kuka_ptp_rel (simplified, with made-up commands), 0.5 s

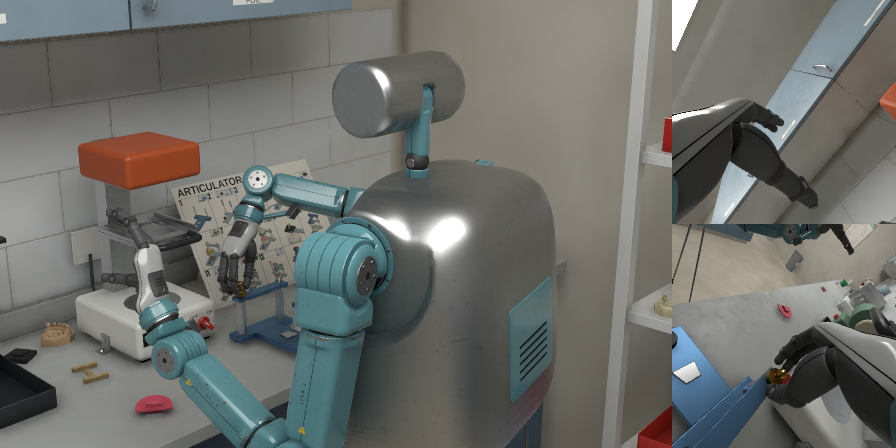R joints 68 30 -50 65 92 -87 -66, 543 -180 1025, 0 0 -100, -3 100 0, 29, tips 15 25 124, 24 69 125, 7 69 125. L joints 4 7 -2 119 2 21 -1, 497 218 1236, 97 -6 22, 23 8 -97, 96, tips 15 12 123, 21 -106 124, 4 -106 125. Torso joints 385. Base. Camera -610 1304 1735, 50 -81 -29, -85 -52 -1

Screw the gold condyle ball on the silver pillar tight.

R: PTP_REL {A1 1.72, A2 -2.70, A3 -0.75, A4 -5.79, A5 0.79, A6 -3.77, A7 -7.72}
L: PTP_REL {A1 0.04, A2 0.03, A3 0.03, A4 -0.09, A5 0.03, A6 0.03, A7 0.04}
